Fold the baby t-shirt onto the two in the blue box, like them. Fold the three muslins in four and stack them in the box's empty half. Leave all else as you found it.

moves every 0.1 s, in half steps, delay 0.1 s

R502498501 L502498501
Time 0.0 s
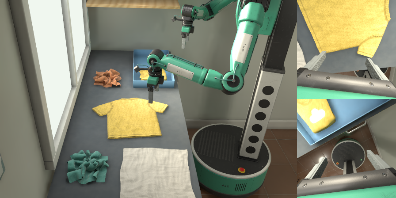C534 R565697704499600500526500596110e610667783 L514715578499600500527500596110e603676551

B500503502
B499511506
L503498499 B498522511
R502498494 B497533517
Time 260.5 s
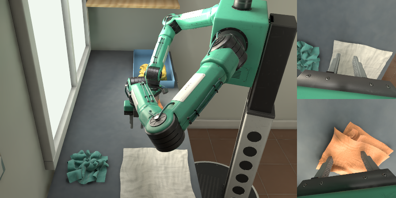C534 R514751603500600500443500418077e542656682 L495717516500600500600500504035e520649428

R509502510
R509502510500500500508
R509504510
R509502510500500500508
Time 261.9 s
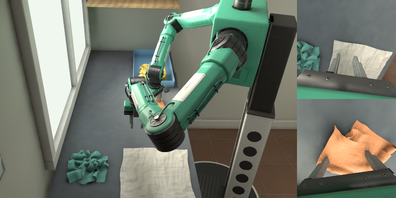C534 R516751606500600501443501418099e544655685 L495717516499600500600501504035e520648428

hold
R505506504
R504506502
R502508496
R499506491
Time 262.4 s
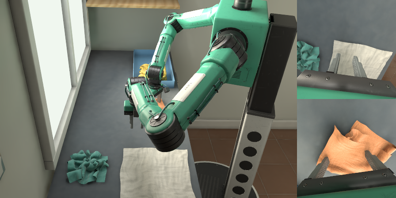C534 R516751605500600501443500418099e544655685 L495717516500600500600500504035e520649428

R496506488
R495506487 L502500501
R495506487
R495506487
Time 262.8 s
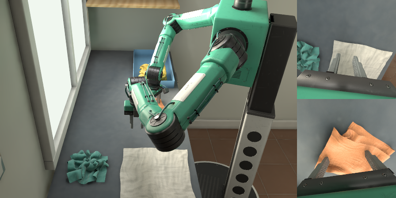C534 R515751603500600501443500418099e543656683 L495717516499600500600501504035e520649428

R496506488
R496506488
R496506488
R495506487
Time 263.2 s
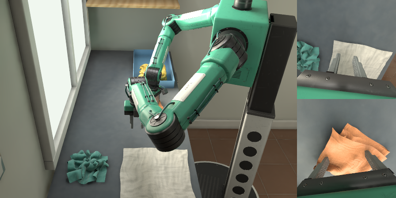C534 R513751600500600500443500418099e541656680 L495717516499600500600501504035e520649428

R495506487
R498506490
R500508494
hold
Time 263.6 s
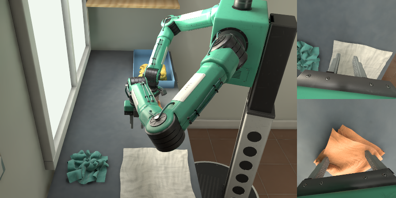C534 R512751598500600500443500418099e540657678 L495717516500600500600500504035e520649428

hold
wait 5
R502480501501502498500
R502462501501504498490
R497454501503512499460
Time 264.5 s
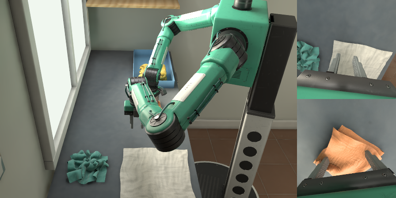C534 R512749598500600500443500418100e540656679 L495717516500600500600500504035e520649428

R493454501503522499460
R486468503501528498463
R481484505501532498500
R476494505500534500500
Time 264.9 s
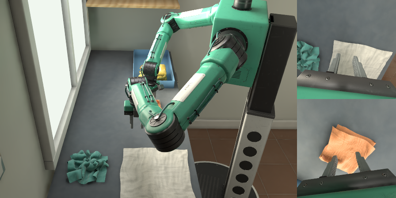C534 R510740598501600501432501427042e539653680 L495717516499600500600501504035e520649428

R474496504500534500500
R476496505502534501500
R476494505502534501500
R476496505500532500500
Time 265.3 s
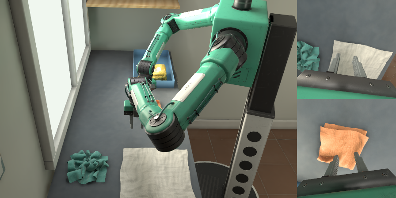C534 R504740599502600501415502447042e539654679 L495717516500600500600500504035e520649428

R477496503500532500500
R479496504500534500500e495502491
R481498503502534501500 L502498501
R486504503502532501500
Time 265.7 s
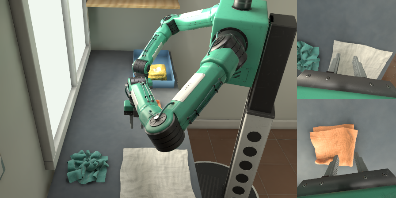C534 R499739600503600501405503470042e539655678 L495717516500600500600500504035e520649428

R493514501500532500500
R499524502500526500500
R501530503502518501500
R501520503
